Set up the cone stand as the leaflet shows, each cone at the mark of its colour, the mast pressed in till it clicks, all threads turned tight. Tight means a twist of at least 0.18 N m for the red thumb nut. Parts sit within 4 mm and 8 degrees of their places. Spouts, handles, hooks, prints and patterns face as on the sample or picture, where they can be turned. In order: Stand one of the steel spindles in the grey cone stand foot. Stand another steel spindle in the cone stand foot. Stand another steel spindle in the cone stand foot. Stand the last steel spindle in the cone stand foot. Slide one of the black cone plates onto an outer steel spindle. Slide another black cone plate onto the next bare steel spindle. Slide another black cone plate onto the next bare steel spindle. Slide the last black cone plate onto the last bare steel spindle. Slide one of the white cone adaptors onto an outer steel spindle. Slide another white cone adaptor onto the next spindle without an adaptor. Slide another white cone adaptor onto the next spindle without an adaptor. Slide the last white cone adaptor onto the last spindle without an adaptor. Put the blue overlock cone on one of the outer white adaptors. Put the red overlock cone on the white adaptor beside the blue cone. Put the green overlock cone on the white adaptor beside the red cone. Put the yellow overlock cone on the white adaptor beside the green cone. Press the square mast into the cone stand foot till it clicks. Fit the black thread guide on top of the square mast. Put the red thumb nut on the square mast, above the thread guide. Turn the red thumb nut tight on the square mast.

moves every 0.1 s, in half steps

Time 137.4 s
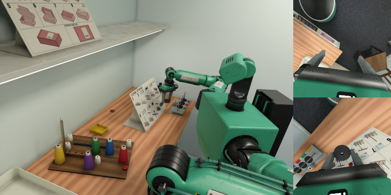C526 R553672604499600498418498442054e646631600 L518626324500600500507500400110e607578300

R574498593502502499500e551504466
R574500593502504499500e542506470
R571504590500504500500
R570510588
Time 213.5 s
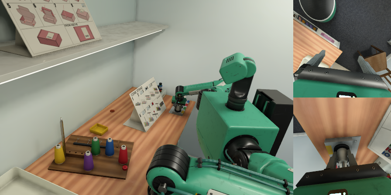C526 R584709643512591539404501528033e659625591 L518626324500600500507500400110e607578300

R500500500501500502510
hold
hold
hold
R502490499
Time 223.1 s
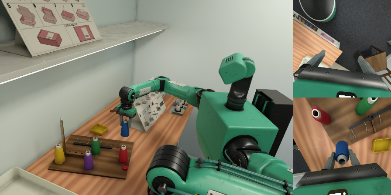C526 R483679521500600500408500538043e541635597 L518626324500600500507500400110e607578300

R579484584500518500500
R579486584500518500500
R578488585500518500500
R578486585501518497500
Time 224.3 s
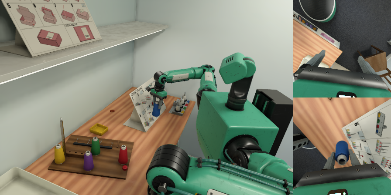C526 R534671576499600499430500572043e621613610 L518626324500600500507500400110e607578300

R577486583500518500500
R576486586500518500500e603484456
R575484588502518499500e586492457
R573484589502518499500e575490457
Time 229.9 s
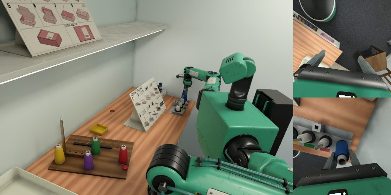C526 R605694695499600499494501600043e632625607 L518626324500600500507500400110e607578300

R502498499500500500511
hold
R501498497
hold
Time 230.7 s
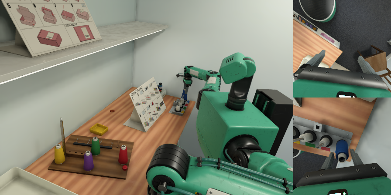C526 R605691695499600499494501600054e632623607 L518626324500600500507500400110e607578300

R499412492
R485408469
R470418441e553462472
R456440418
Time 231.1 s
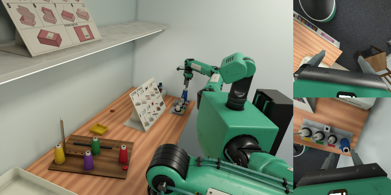C526 R602673689499600499494501600054e639615604 L517626324500600500507500400110e607578300

R446460405
R443476398
R443486396e543486472
R443492396e537494474
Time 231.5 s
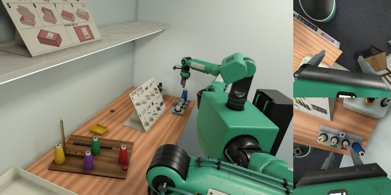C526 R590667669500600500494500600054e649610597 L518626324500600500507500400110e607578300

R440496395e529496480
R443498396e518494486
R443500396e511496491
R441500397e510494492
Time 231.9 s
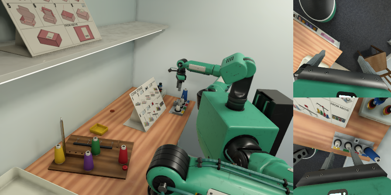C526 R578667648500600500494500600054e654608594 L518626324500600500507500400110e607578300

R441500397e503494497
R442500394e497500503
R442500394
R441500397
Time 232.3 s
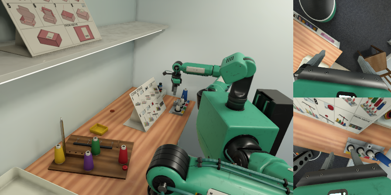C526 R566667626500600500494500600054e653607594 L518626324500600500507500400110e607578300

R441500397499500503503
R443498398e467504520
R443498398e457508526
R444500400e446508531
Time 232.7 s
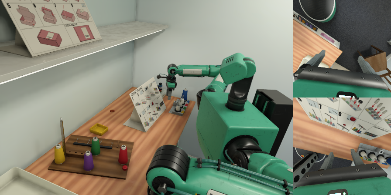C526 R553667605499600500494500600057e646607599 L518626324500600500507500400110e607578300

R446500399e440506533
R446500399e428512536
R444498400e416516538
R444498400e403520537
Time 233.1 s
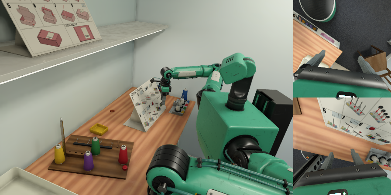C526 R541667583499600500494500600057e632609606 L517626324500600500507500400110e607578300

R443498398e394524536
R446500399e381534531
R444498400
R445498401
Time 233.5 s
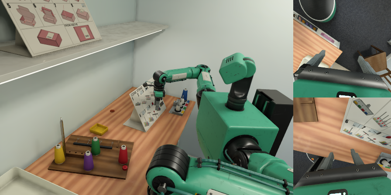C526 R529666562499600500494500600057e607616613 L517626324500600500507500400110e607578300

R446498399
R445498397499500498500
R444498400
R445500401
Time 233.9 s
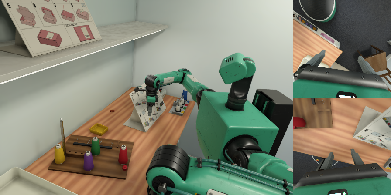C526 R517666541500600501494499600057e574626612 L517626324500600500507500400110e607578300

R445498401498500501503
R444498400e365532443
R444500400
R446502399
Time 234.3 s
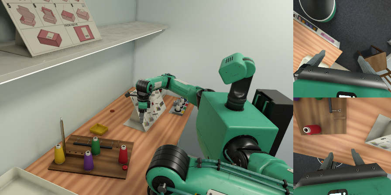C526 R504666519500600500494500600060e545634600 L517626324500600500507500400110e607578300

R446504399e390512420
R447508401e404490422
R446514405e415484424
R453520416e430494429
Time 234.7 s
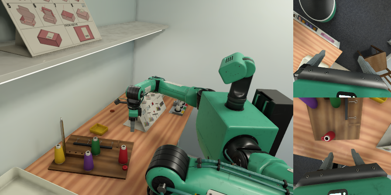C526 R494668501501600501494500600060e524633583 L517626324500600500507500400110e607578300

R461528430
R469538444
R476550458
R487546477
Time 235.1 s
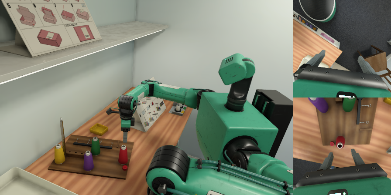C526 R485677485501600501494499600060e515637572 L517626324500600500507500400110e607579300

R497536493
R503522501
hold
R501500502
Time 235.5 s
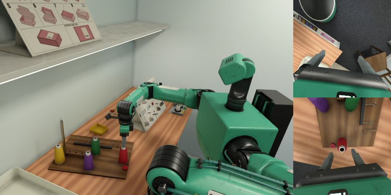C526 R484682484500600500494500600060e515639571 L517626324500600500507500400110e608579300

hold
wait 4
R504500505
hold
hold
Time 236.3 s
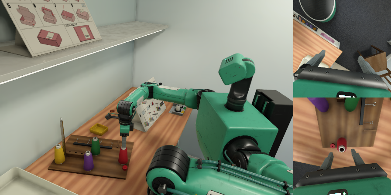C526 R484682484500600500494500600060e515640571 L517626324500600500507500400110e607579300

hold
R501510502500498500500
R501524502
R501542502
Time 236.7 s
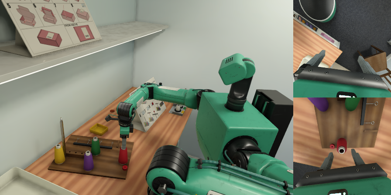C526 R484685484500600500493500600060e515641571 L517626324500600500507500400110e607579300

R502552504
R503556503
R503550501
R503538501
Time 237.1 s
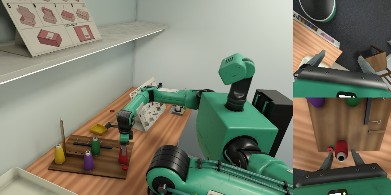C526 R484696484500600500493500600060e517646571 L517626324500600500507500400110e607579300

R501524502
R501510502
hold
hold
R503498501500500500495
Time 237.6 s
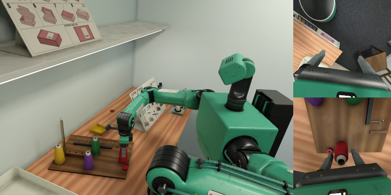C526 R484699484500600500493500600060e517648571 L517626324500600500507500400110e607579300

hold
R503500501500500500495
hold
R501498502501500502495
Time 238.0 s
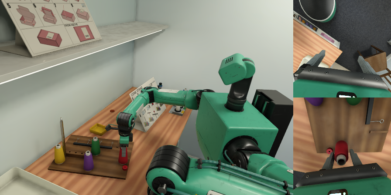C526 R484700484500600501493499600050e517648571 L517626324500600500507500400110e607579300

R501498502
R501498502500500500495
hold
R503498501500500500495
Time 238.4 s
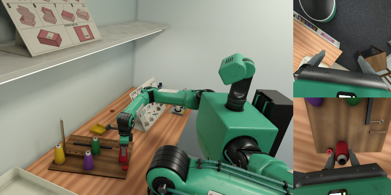C526 R484699484500600501493499600042e517647571 L517626324500600500507500400110e607579300

hold
R503500501500500500495
hold
hold
R501482502
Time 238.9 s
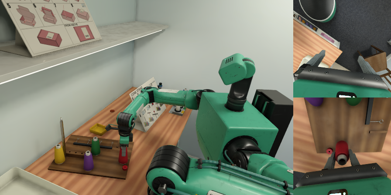C526 R484699484500600501493499600042e517648571 L517626324500600500507500400110e607579300

R502464506
R514442524
R530430546
R541434570e542458561
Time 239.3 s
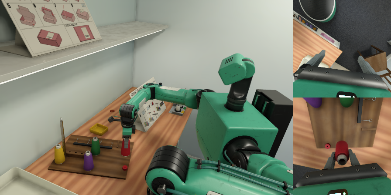C526 R488687491500600501493499600042e519643576 L517626324500600500507500400110e607579300

R550446586
R556460596
R559470599
R559476599
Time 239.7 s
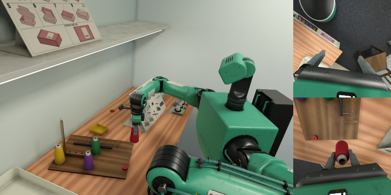C526 R498680508500600501493499600042e535636592 L518626324500600500507500400110e607578300

R561480603
R561484603
R560484601
R559484599
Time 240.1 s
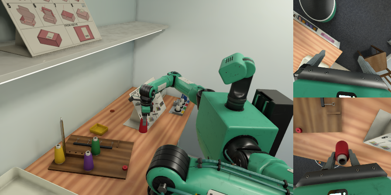C526 R512676532500600500493500600042e560630607 L518626324500600500507500400110e607578300

R559484599
R560484601
R559486599
R559484599
